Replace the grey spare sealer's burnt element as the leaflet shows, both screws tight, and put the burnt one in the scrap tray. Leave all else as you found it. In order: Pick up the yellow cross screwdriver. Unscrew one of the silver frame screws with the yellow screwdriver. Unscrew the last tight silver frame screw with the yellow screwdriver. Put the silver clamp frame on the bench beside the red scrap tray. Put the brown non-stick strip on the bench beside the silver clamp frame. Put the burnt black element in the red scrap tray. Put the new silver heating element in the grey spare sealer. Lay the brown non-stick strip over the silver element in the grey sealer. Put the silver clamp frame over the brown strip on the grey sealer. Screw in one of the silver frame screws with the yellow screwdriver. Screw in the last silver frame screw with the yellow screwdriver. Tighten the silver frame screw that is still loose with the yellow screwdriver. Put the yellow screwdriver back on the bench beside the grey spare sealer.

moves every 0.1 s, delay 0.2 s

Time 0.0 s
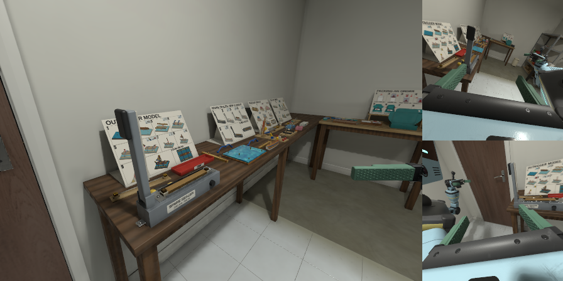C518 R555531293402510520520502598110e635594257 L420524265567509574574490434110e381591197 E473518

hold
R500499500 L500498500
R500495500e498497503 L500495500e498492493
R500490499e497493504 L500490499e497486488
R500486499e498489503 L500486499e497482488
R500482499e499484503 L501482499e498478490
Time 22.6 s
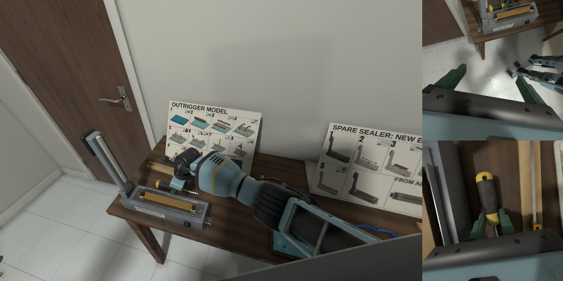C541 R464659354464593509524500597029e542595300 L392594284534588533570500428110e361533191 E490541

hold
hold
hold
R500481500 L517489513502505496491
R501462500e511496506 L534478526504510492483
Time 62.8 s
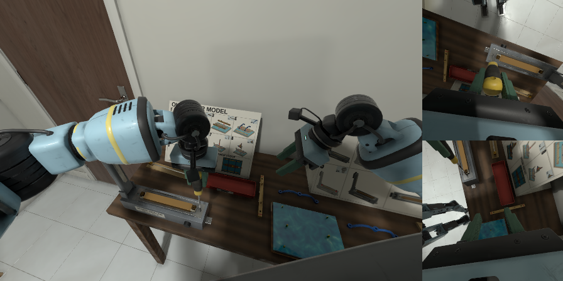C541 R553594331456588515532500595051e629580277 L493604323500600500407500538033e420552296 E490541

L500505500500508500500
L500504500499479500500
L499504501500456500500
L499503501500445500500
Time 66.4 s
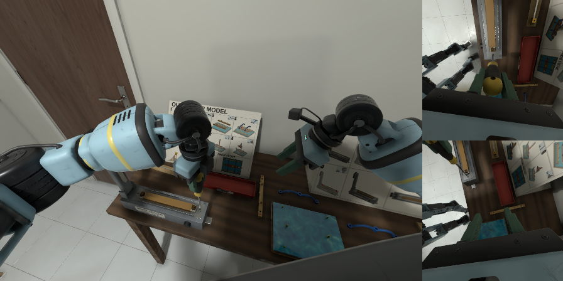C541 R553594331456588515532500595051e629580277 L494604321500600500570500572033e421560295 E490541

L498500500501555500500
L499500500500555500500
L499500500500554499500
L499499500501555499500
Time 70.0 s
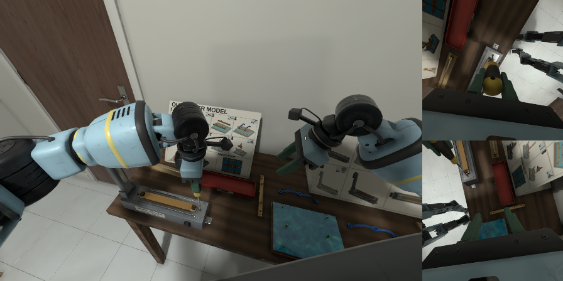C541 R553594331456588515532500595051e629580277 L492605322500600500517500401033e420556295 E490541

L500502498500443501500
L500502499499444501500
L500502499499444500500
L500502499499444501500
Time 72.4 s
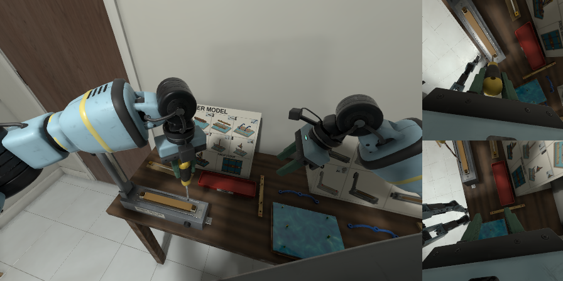C541 R553594331456588515532500595051e629580276 L483593325497600500596503526033e414549294 E490541

L479501506499553502500e485494494
L479500506498553502500e485485494
L479500506497553502500e487487494
L479500506497553502500e488494494
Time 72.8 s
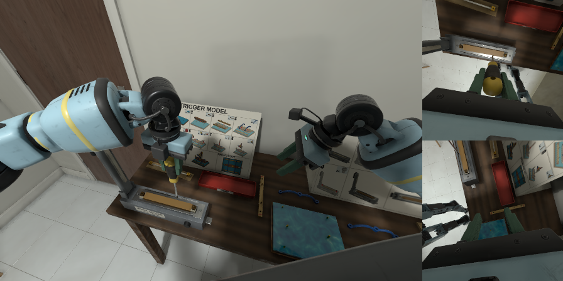C541 R553594331456588515532500595051e629580276 L474593327494600501586506449033e408545292 E490541

L479500507497553502500
L479501507496553502500
L479501507496554502500
L480500507497553502500
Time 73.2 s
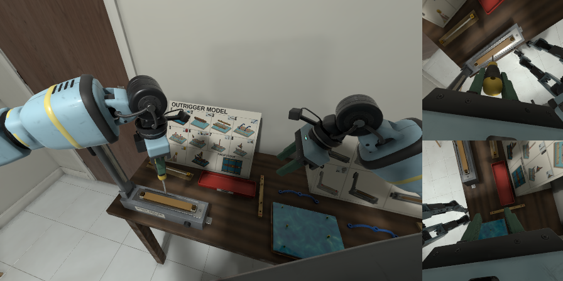C541 R553594331456588515532500595051e629580277 L463593331491600501513503401033e403544290 E490541

L480500507496553503500
L481500506495553503500
L480501506494554503500
L480501506494554503500
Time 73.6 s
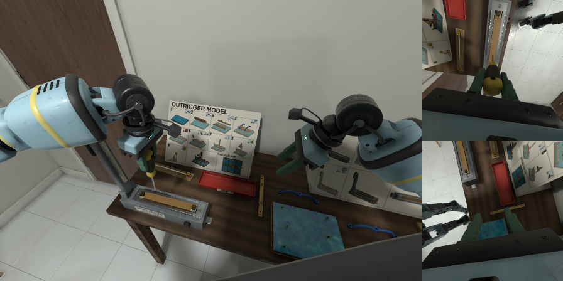C541 R553594331456588515532500595051e629580277 L456594333488599503446496416033e398544287 E490541

L481501506494553503500
L483501505494552504500
L484503505494552504500e494496496
L485506505494546503500e493497495
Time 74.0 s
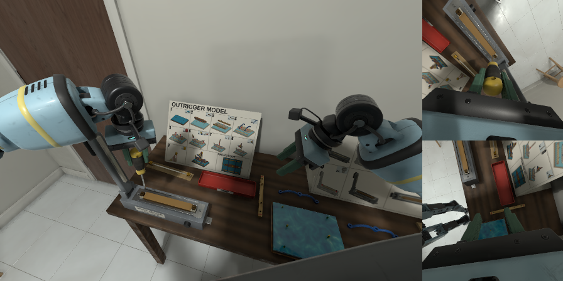C541 R553594331456588515532500595051e629580277 L447594336485599503403486481033e395543285 E490541

L486510505495537502500
L488516503498521501500
L491520502
L496513501500501500500
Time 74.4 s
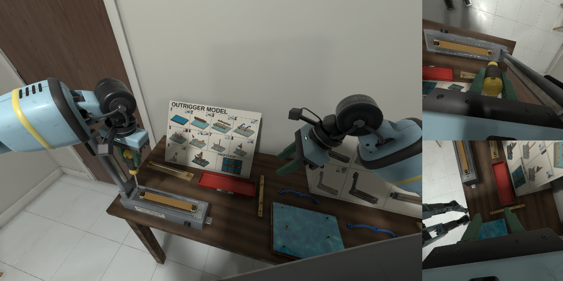C541 R553594331456588515532500595051e629580277 L441599338484599505407483534033e392544283 E490541

L499505501
hold
hold
hold
hold
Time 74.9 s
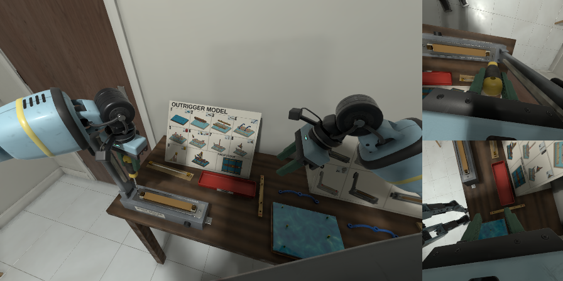C541 R553594331456588515532500595051e629580277 L440602338484599505408483535033e392546283 E490541

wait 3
L499504499
L498508499
L497512499
L497511500500498500500
L498507501502485500500
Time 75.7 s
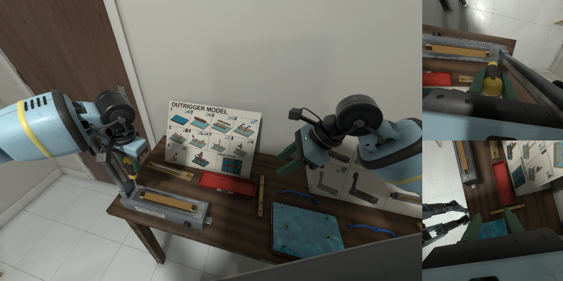C541 R553594331456588515532500595051e629580277 L440605338484599505408483535033e391547283 E490541

L499506500505470499500
L498505500506463499500
L497505501506462498500
L497505501506463498500
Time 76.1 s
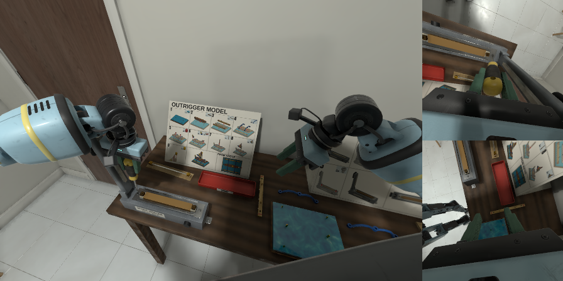C541 R553595331456588515532500595051e628581277 L439606338483598505402483505033e391549283 E490541

L497505500506462498500
L497505500506462499500
L497505500506463499500
L497505499506462499500
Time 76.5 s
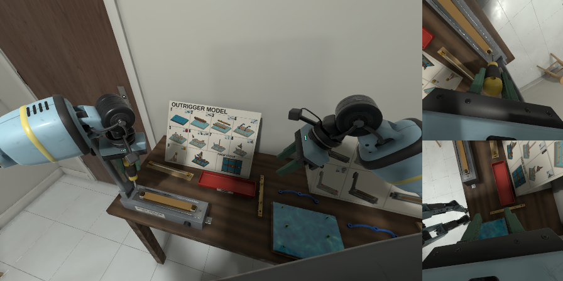C541 R553595331456588515532500595051e628581277 L439606338484599505414488450033e391550283 E490541

L497505499506461499500
L497505499506462499500
L497505499506462499500
L497505499505462499500
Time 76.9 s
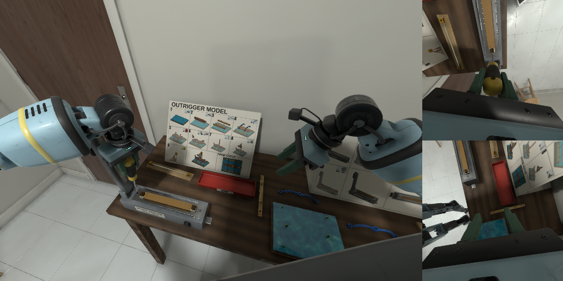C541 R553594331456588515532500595051e628581277 L439606338484599505454497411033e390552282 E490541

L497506499505462499500
L497506499505462499500
L498506498506462499500
L498506498505462499500e499503499
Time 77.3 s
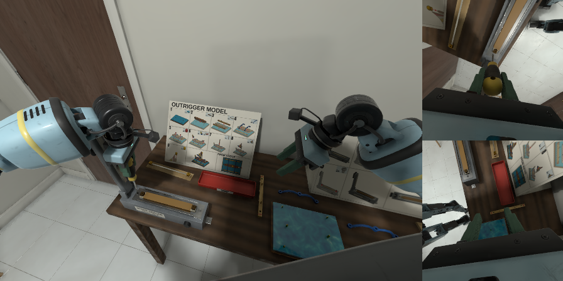C541 R553594331456588515532500595051e628580277 L438606338484599505508506401033e390553282 E490541

L498506499505462499500
L498506499505462499500
L499506498505462499500
L499506498505462499500
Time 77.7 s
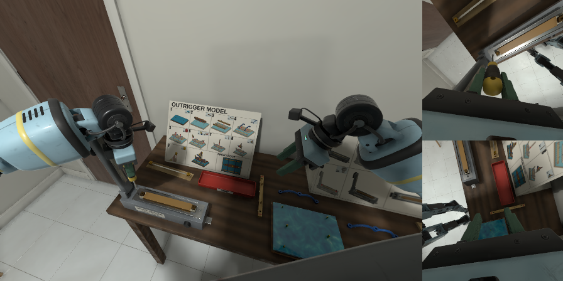C541 R553594331456588515532500595051e628581277 L438606337485599505560514422033e390554282 E490541

L499506499505462499500
L499505499504462499500
L499505499505462499500
L499505499505462499500
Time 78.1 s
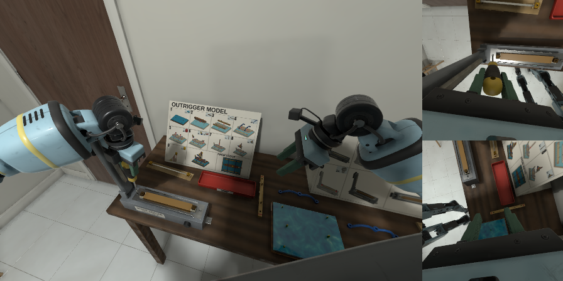C541 R553594331456588515532500595051e629580277 L439606337484599506593517468033e390556281 E490541

L499505499505462498500
L499505500504462498500
L499505500504462499500
L500505500505462499500
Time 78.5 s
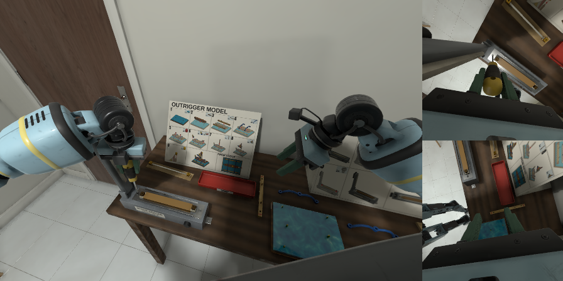C541 R553594331456588515532500595051e628580277 L439606337484599506596514524033e391559281 E490541

L499505500505462499500
L499505500505462498500
L499505500505462498500e500499500
L499505500505462498500e499493501
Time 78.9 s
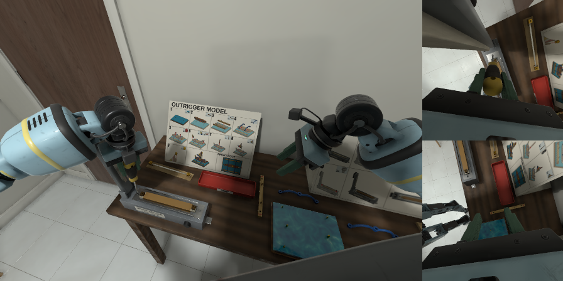C541 R553594331456588515532500595051e628580277 L439606337484599506568507573033e391561282 E490541

L499505501505462498500
L499505501505462499500
L499505501505464499500
L499505500503478499500
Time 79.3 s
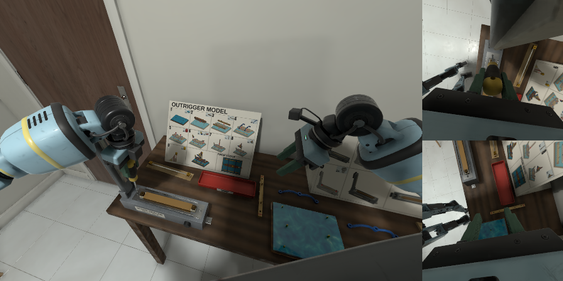C541 R553594331456588515532500595051e628580277 L440606337484599505518498598033e392560282 E490541

hold
hold
hold
L500500500499502500500
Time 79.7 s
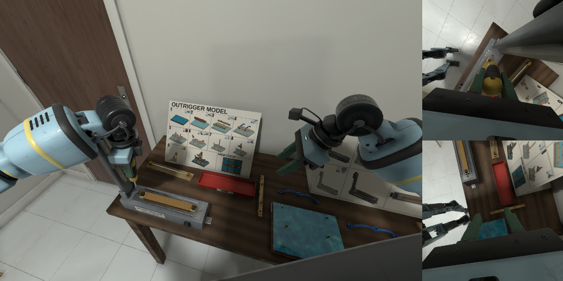C541 R553594331456588515532500595051e629580277 L440606338484599505492493599033e392561282 E490541

L500495500498508500500
L500495499495527501500
L500498499493544502500
L500501498492552502500
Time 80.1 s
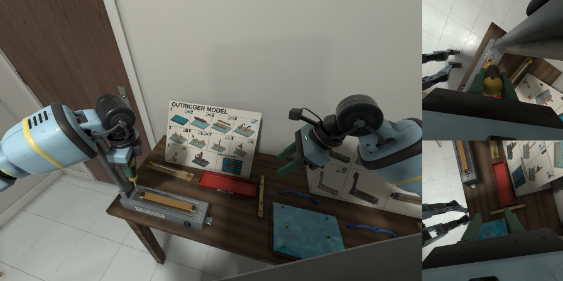C541 R553594331456588515532500595051e629580276 L440605337484599505511497599033e392559282 E490541

L500500499492554502500
L499500500492554502500
L499501499492554503500
L499500499492554503500
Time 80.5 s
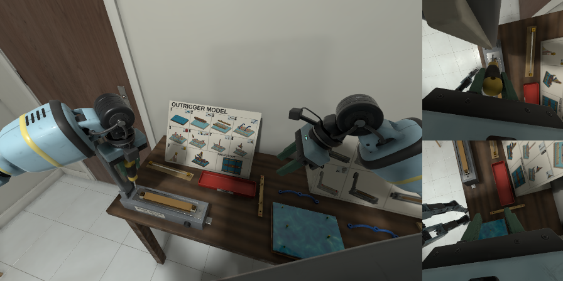C541 R553594331456588515532500595051e629580277 L440605337484599505579510561033e391557282 E490541

L499500500491554502500
L498500500491553502500
L498500500492554502500e498491500
L499500501492554502500
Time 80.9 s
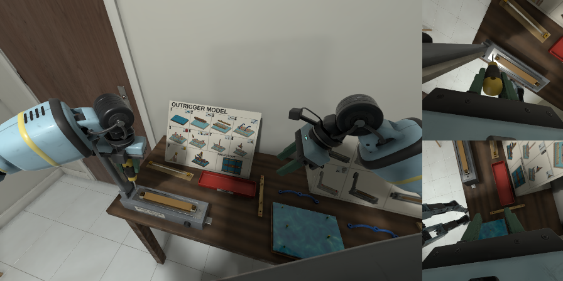C541 R553594331456588515532500595051e629580277 L439605337484599505597517484033e390554282 E490541

L499500501492554502500
L499500501491554502500
L500500501491554502500
L501500501492553502500
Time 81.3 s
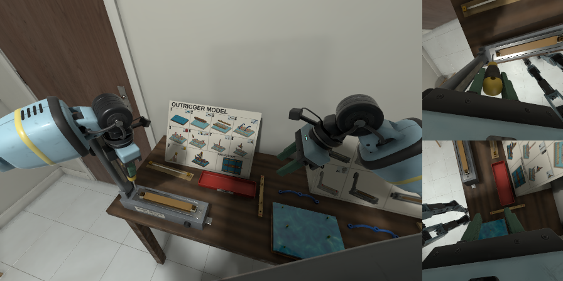C541 R553594331456588515532500595051e629580277 L438605337484599505553513416033e390551282 E490541

L500499502492553502500
L500500501492554503500
L500500501492554503500
L501500501492554502500
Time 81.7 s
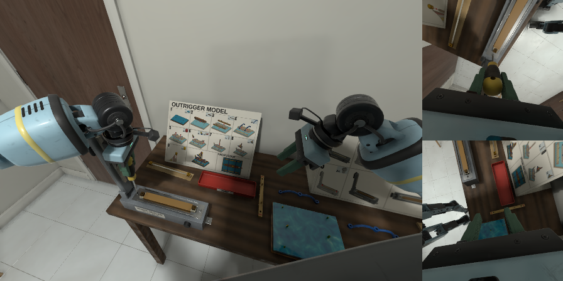C541 R553594331456588515532500595051e629580276 L438605337484599505475501403033e390550282 E490541

L501500501491554502500
L501501501491554502500e502493501
L502500501491554502500
L501499500492554502500
